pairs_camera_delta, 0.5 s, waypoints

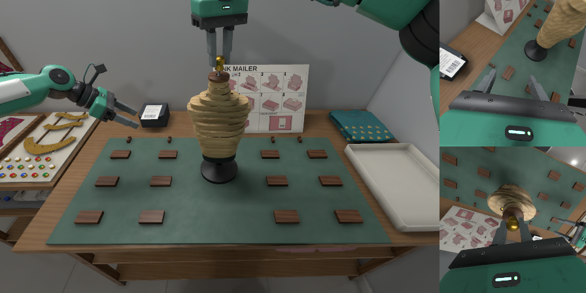R -1 -209 467, -1 72 70, -86 34 -37, 27. L -284 -94 640, 66 35 66, 37 62 -69, 72. Base. Head 0 44. Camera 1397, 0 -72 -70

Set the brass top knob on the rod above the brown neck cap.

R: position x=-1 y=+8 z=+7 grip=-27 | L: position x=+0 y=+0 z=+0 | base forward=+0 left=+0 turn_left=+0.0 | head pan=+0.1 tilt=+0.1
